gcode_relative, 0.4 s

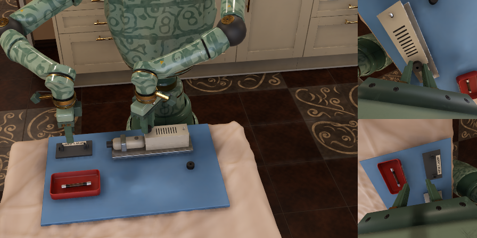R 456 -337 919, 0 -1 -100, -100 1 0, 42. L 411 -94 877, -1 0 -100, 77 -64 0, 25. Base. Camera 1635 -178 1949, -75 12 -65, 15 99 0

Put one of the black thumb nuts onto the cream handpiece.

T1 G91 G1 X0.0 Y0.0 Z0.0 A0.0 B0.0 C0.0 S43.0
T2 G91 G1 X-2.4 Y0.4 Z0.0 A0.0 B0.0 C0.0 S18.8
